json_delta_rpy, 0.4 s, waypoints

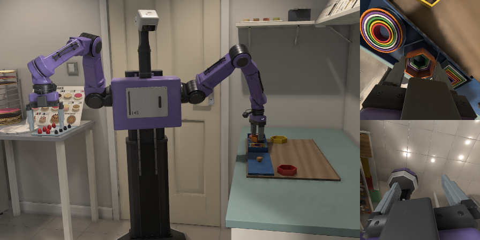R 521 -388 1064, 0 0 -100, 0 -100 0, 94. L 19 598 840, 0 -1 -100, 98 21 0, 61. Camera 1881 -90 1344, -97 14 -20, 14 99 -2

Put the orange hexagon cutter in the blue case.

{"right": {"position": {"x": -0.1, "y": -0.2, "z": -0.1}}, "left": {"position": {"x": 0.0, "y": -0.2, "z": -21.8}, "rotation": {"roll": 0.1, "pitch": 0.0, "yaw": 0.0}, "grip": 0.55}}
